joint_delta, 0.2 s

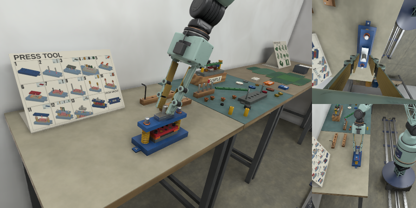R joints 11 24 123 40 34 71, 673 5 996, 17 34 -93, -90 44 0, 40. Torso joints 73. Base. Camera 491 623 1292, 31 -85 -42, -92 -38 10

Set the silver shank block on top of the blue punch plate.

R489478478427528583540 B500500500
